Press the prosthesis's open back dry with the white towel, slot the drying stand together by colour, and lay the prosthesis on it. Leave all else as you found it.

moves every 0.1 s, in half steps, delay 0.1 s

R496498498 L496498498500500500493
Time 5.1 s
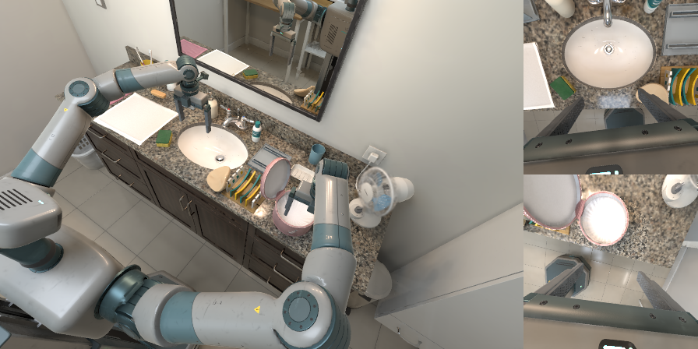C553 R558686344500600500590500457128e533612262 L447693458500600500590500457128e370638422

L504502492500498500500
L515506481500496500484
L536516462500492500500
L557524441500488500484
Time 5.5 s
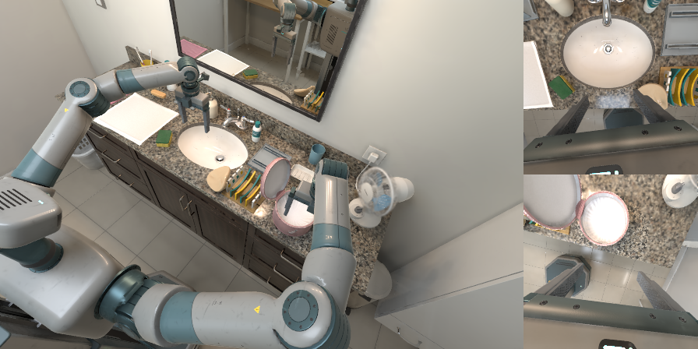C553 R558686344500600500590500457128e533612262 L450695455500600500591500459091e372638421

L573532427500484500500
L582536416500482498483e563510481
L586538414500480498500e569512477
L586538412500480498482e573512473
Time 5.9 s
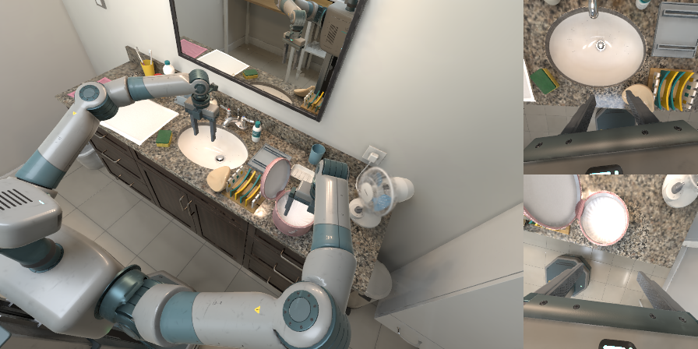C553 R558686344500600500590500457128e533612262 L464701442500600500595500469058e380640419

L588540412500478498500e579514468
L586542412500478500494
L580544420500482500500
L569546431500486498500
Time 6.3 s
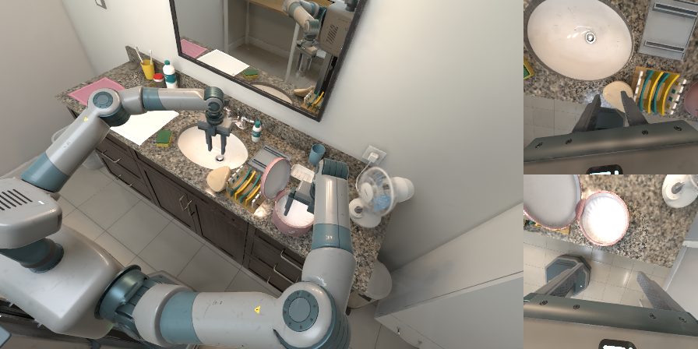C553 R558686344500600500590500457128e533612262 L478708428499600500598501480048e392642413

L554546448
R496496500 L538542464500496498500
L523530477
L511518487
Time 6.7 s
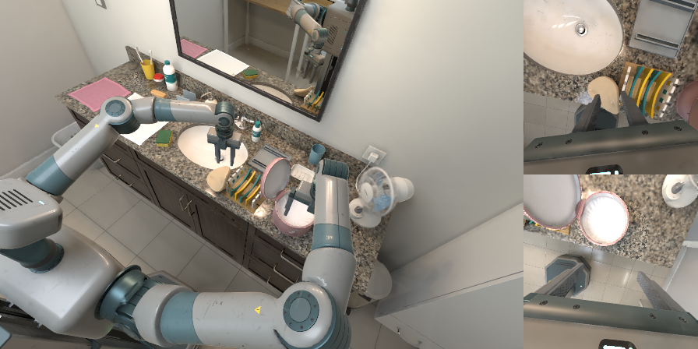C553 R558686344500600500590500457128e533612262 L484714423500600500598500482048e399646411

hold
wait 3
R498498498
L494496498
hold
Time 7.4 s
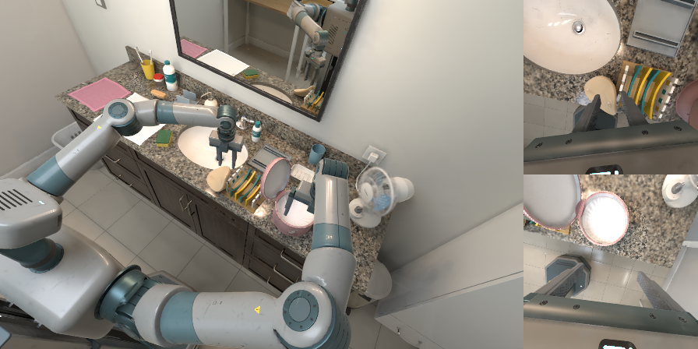C553 R558686344500600500590500457128e533612262 L485715422500600500598500482048e400647411

hold
L494496498
hold
hold
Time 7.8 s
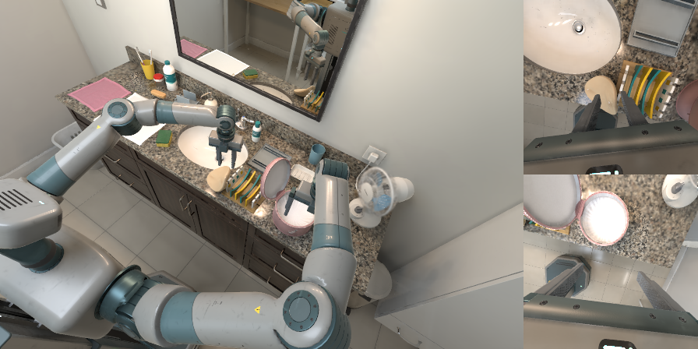C553 R558686344500600500590500457128e533612262 L484715422500600500598500482048e399646411

hold
L498512498500504500500
L498526496500510500496
L498542496500516500500
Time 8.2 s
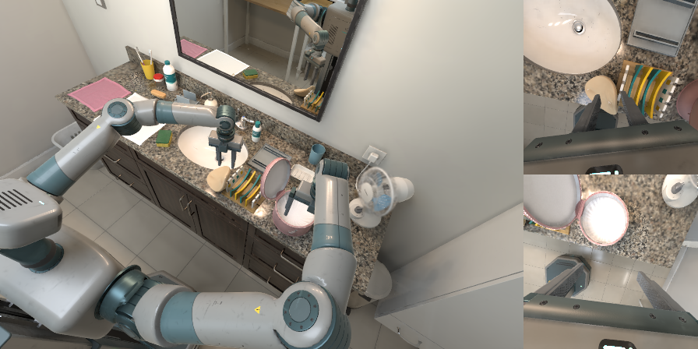C553 R558686344500600500590500457128e533612262 L484717422500600500598500479048e399647411

L496552496500518500494e506528506
L496556496500520500500
L494554496500520500500
L490542498500516500500
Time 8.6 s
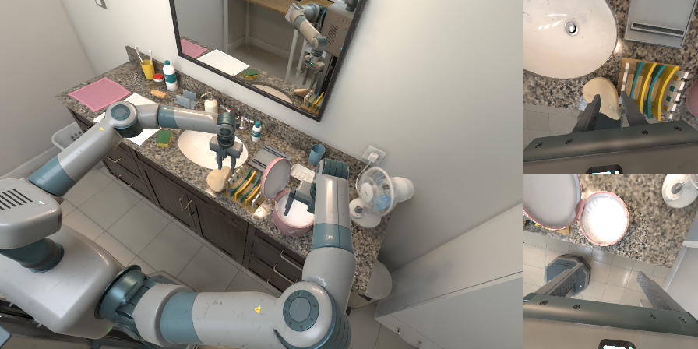C553 R558686344500600500590500457128e533612262 L484726422500600500595500469042e399652412

L484530503
L482520505
L484516503
L490516500
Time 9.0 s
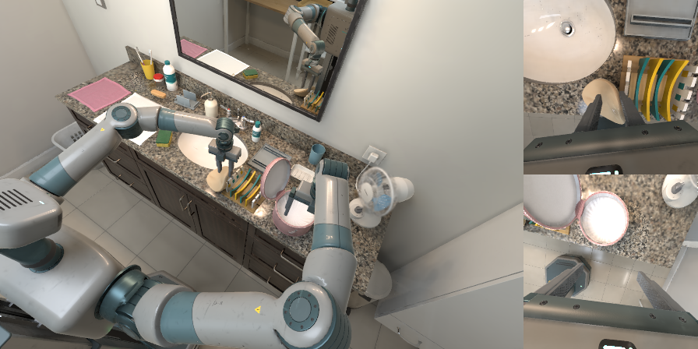C553 R558686344500600500590500457128e533612262 L482729422500600500594500466042e397654414

L494516500
hold
L496512498500500500491
L498512498
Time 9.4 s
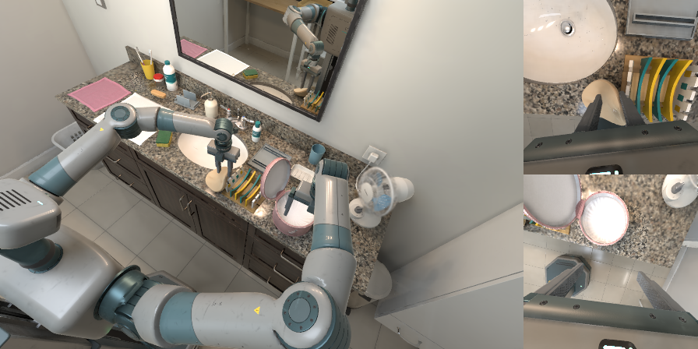C553 R558686344500600500590500457128e533612262 L482731422501600500594499466033e397655415

L500512498502500502487
L502500498
L500496496502500500490
L500496496500500500500
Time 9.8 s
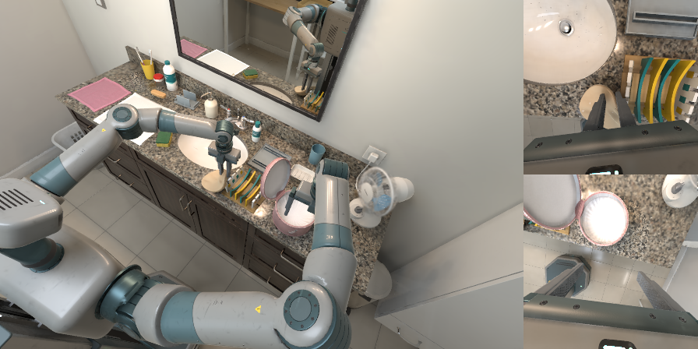C553 R558686344500600500590500457128e533612262 L482732422500600500594500466015e397655415

L502498496
hold
L500498498
hold
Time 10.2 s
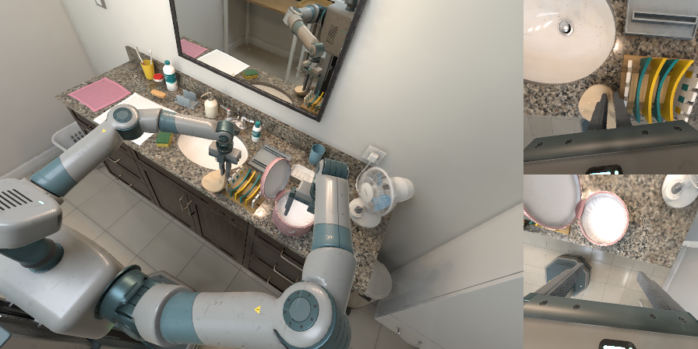C553 R558686344500600500590500457128e533612262 L483732422500600500594500466015e398656414

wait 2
L496498500500500500497
hold
L498498498500500500497
L498498498
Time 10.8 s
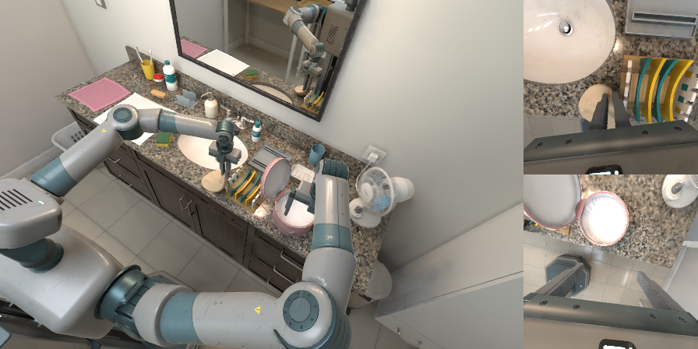C553 R558686344500600500590500457128e533612262 L483732422500600500594500466010e398656414

L498498498500500500497
hold
hold
hold
L492496500500500500497
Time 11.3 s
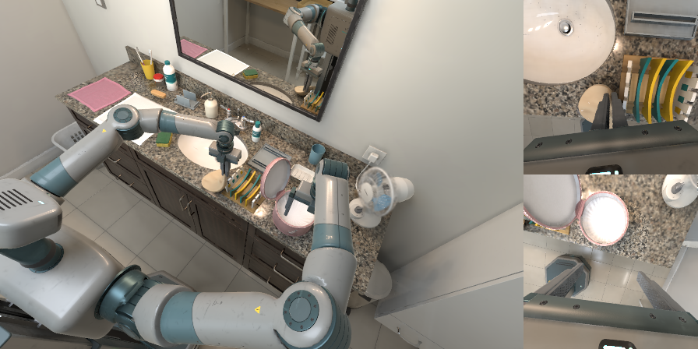C553 R558686344500600500590500457128e533612262 L483732422500600500594500466007e398656414

L486488503
L480480505
L476474507502500502500
L472468507502500508500
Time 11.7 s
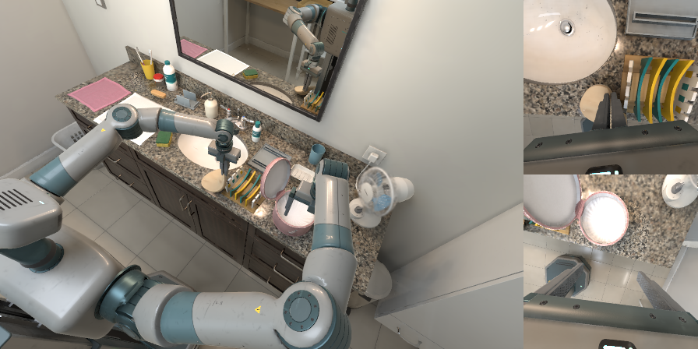C553 R558686344500600500590500457128e533612262 L481730423500600500594500466004e396654415

L470462507505500514507e515472483
L470458509507500520500
L472456509509500522500
L476464507507500518500
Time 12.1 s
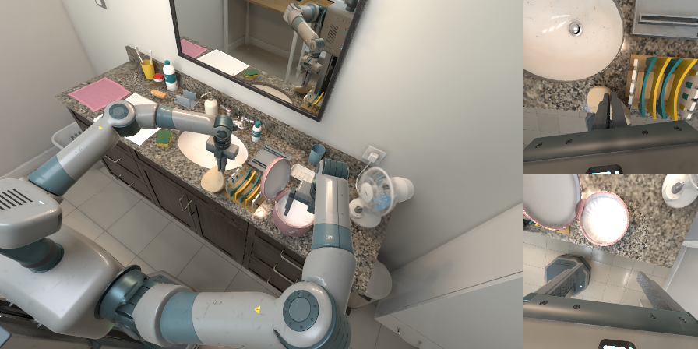C553 R558686344500600500590500457128e533612262 L478725424493600502594508466005e398649413

L484476503505500512500
L488488501
hold
hold
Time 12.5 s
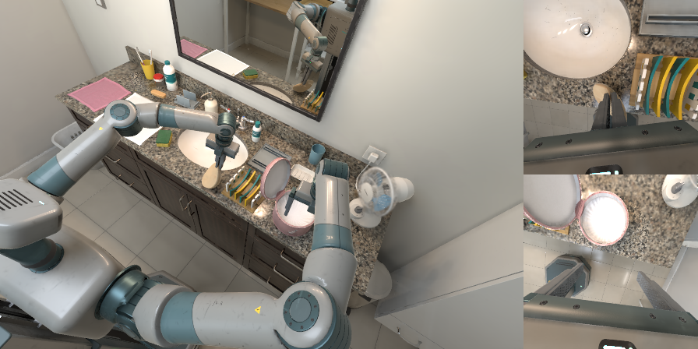C553 R558686344500600500590500457128e533612262 L475721425486599505593515467005e400648411

L498496498
hold
hold
hold
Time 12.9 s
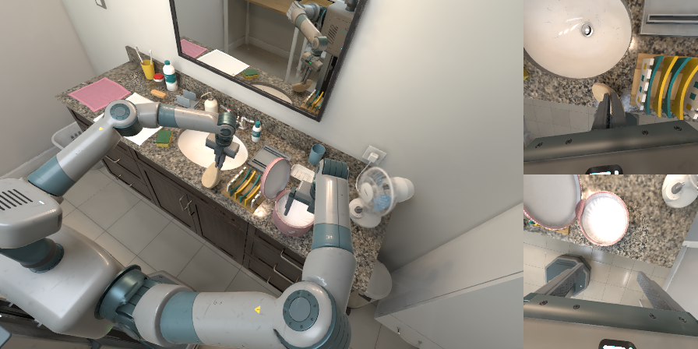C553 R558686344500600500590500457128e533612262 L475721425486599505593515467005e400648411

hold
hold
hold
hold
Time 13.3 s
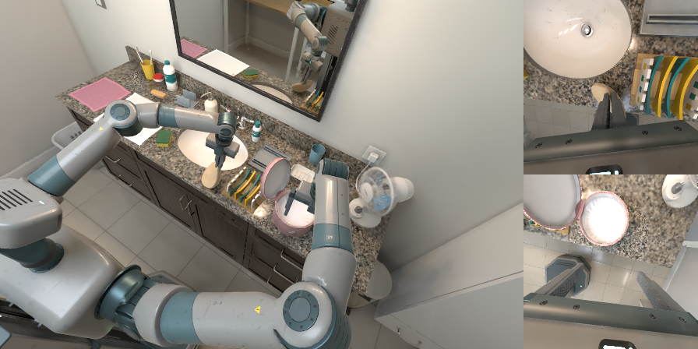C553 R558686344500600500590500457128e533612262 L475721425486599505593515467005e400648411

hold
L492482500502506504500
L484468503504510508500
L474454507507516514500
L464450512507520518500
L447458520509526518500
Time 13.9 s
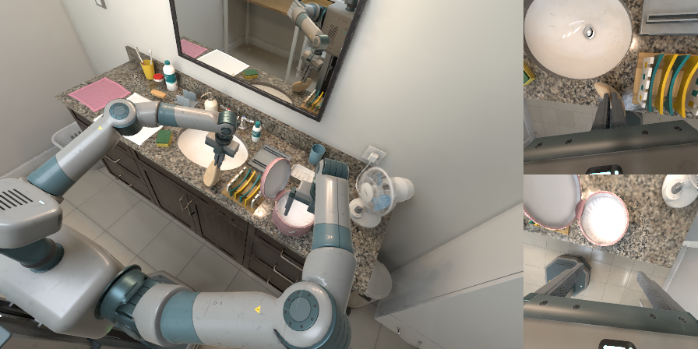C553 R558686344500600500590500457128e533612262 L472716426481598509589521460005e400645409

L431470527509530516500
L418482536509532514500e447472522
L412492538509532512500e435476529
L412496540509532512500e431480529
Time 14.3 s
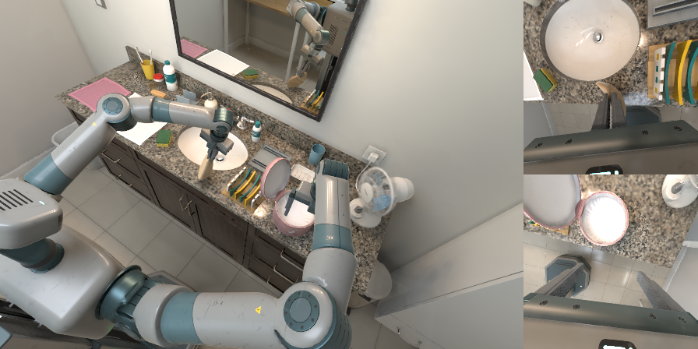C553 R558686344500600500590500457128e533612262 L463713430476596517581529449005e392640412

L412496538509532512500e431482527
L412498538507532512500e431482525
L412498538507532512500
L414500538509532512500
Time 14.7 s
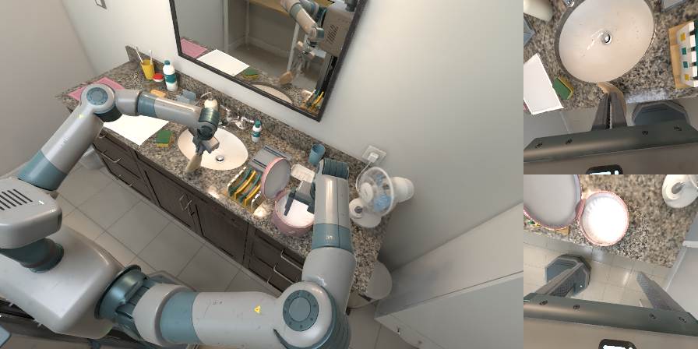C553 R558686344500600500590500457128e533612262 L447713438474593527567537435005e380636417

L418504536509532512500
L437516525506524510500
L462528512504516506500
L492536492504506506500
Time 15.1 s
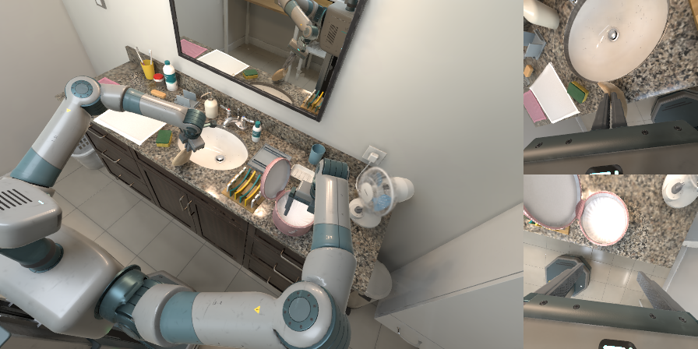C553 R558686344500600500590500457128e533612262 L437714443474590534555543429005e371636420

L513536479506502506500
L527534469510500508500
L530530465512500509500e567512479
L530530463510500508500e565514479
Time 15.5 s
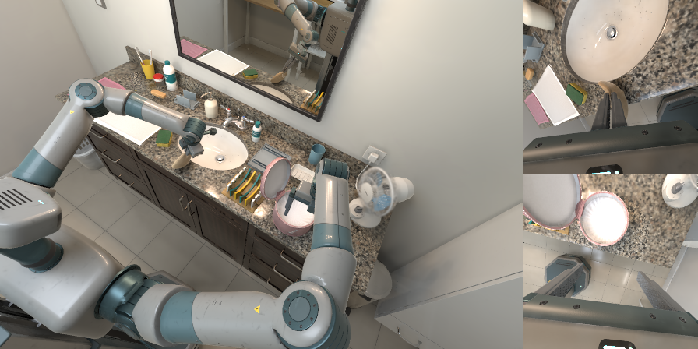C553 R558686344500600500590500457128e533612262 L440721439471587539552548430005e378638419

L530532465508500506500e561516479
L529536467
L525538471
L523540473
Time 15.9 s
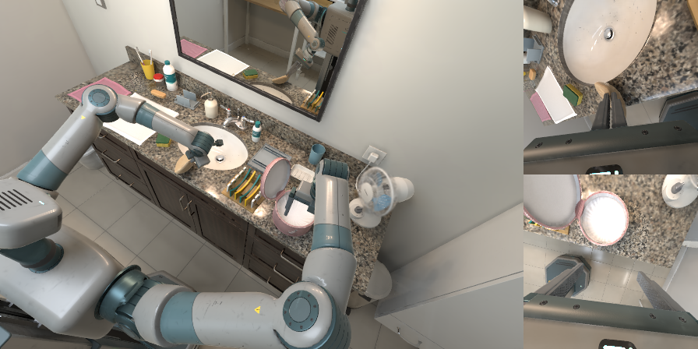C553 R558686344500600500590500457128e533612262 L445726434469585542551552432005e386641416

L523538473
L521536475
L517534477
L511524485
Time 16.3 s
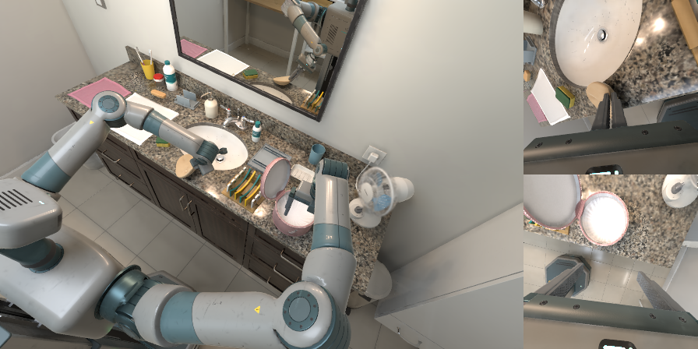C553 R558686344500600500590500457128e533612262 L449734430469585542551552432005e391645415

hold
hold
hold
hold
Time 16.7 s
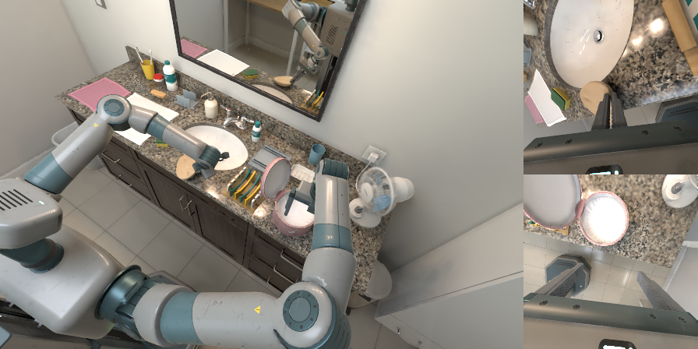C553 R558686344500600500590500457128e533612262 L450735429469585542551552432005e392647415

L496498498500500500529
hold
hold
hold
L498496498
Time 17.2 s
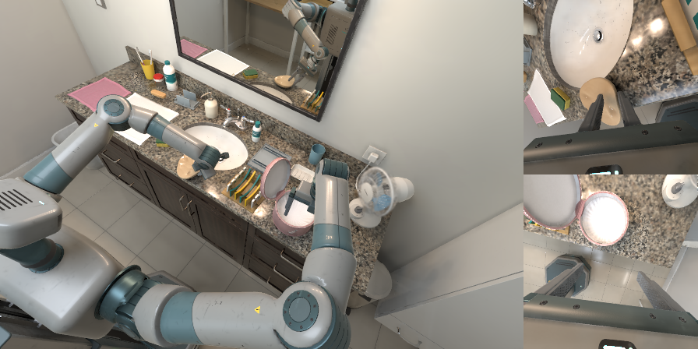C553 R558686344500600500590500457128e533612262 L450735429469585542551552432034e392647415

L504490492
L509478484
L513458479492500494500
L511438479483500487500e472470505
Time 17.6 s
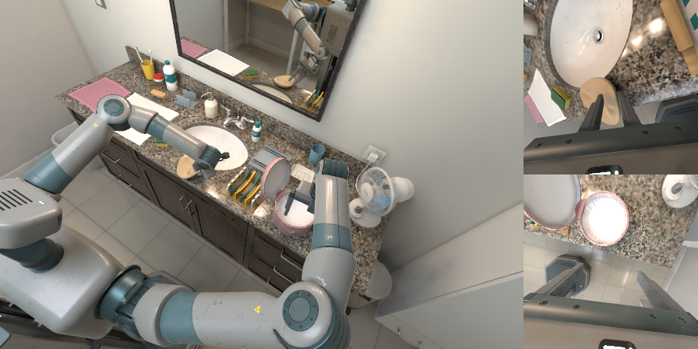C553 R558686344500600500590500457128e533612262 L451733427469586541551551431034e393645414

L500420490473500479500e437462519
L484412501469500473509
L453424524471496475500
L424442546477490481510
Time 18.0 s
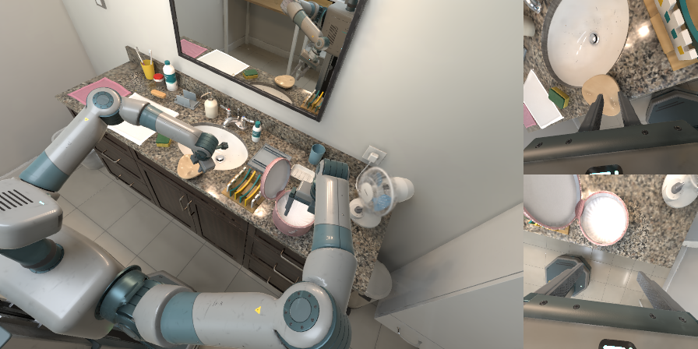C553 R558686344500600500590500457128e533612262 L450720427480594528557534425043e380639418

L399466563485486487500
L385482573490484490509e372504536
L377490578492482490500e371506530
L375494578494482492509e373512524
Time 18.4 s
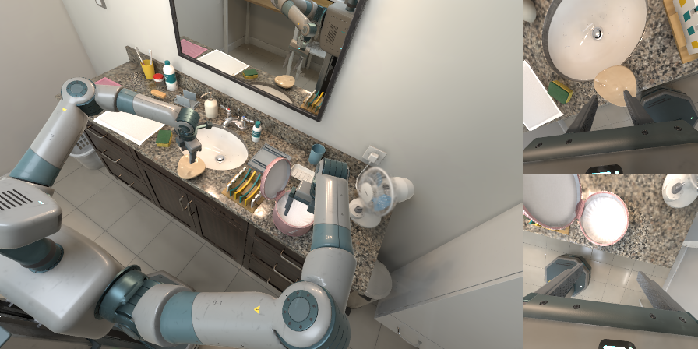C553 R558686344500600500590500457128e533612262 L436716437485597520563525427061e358639425

L373496578494482492500e375516518
L374496580494484492509e378518512
L374496580494484492500e382520505
L374496580494484492509e388522501
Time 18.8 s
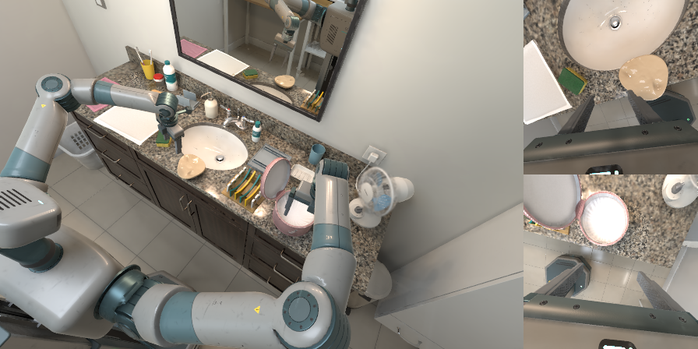C553 R558686344500600500590500457128e534612262 L416716450488598514571519432079e337641427

L374496580494484492500e396524497
L374496580494484492509e404524494
L374496580496482492500e412524492
L374498580496482494509e417526490
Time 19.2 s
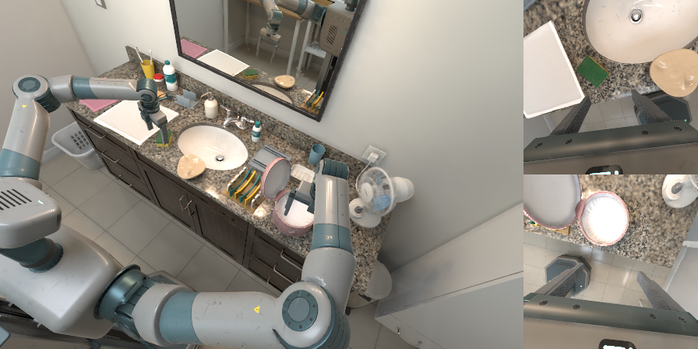C553 R558686344500600500590500457128e534612262 L396715463491599509578513439097e320645426

L374498580496484494500e427526489
L376496580494484492509e435524489
L376496580494484492500e443524489
L376496580496484492509e454520490
